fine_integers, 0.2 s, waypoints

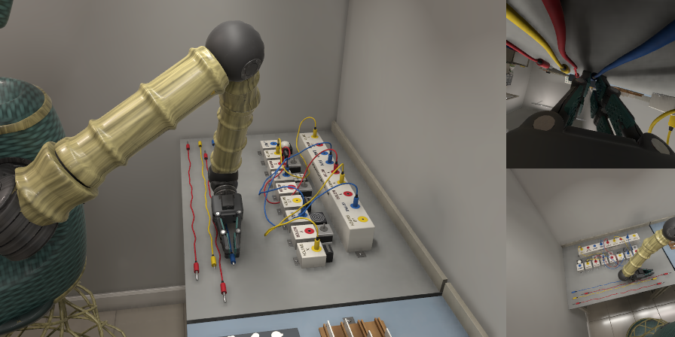R 517 -187 30, -25 -89 -39, 96 -28 0, 12. Base. Camera 175 -1055 810, 36 78 -51, 91 -41 1
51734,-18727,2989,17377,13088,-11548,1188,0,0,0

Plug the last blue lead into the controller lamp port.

51947,-18727,2769,17382,13084,-11521,0,18,2,2
